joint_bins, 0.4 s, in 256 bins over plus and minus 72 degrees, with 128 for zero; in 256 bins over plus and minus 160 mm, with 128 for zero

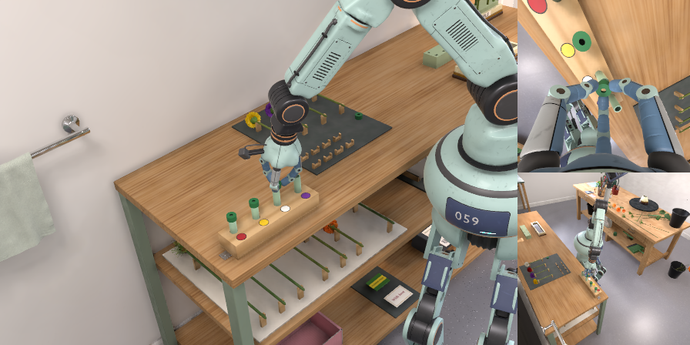R joints 54 27 111 -11 28 120, 234 -435 118, -7 -24 -97, -96 -26 14, 18, tips 0 -17 146, 15 9 146, -14 8 146. Torso joints 273. Base. Camera 1223 197 1001, -67 -46 -59, -51 86 -10

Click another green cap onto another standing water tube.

130 129 129 135 125 121 6 128 128 128 128 128 128 128 128 128 128 128 128 128
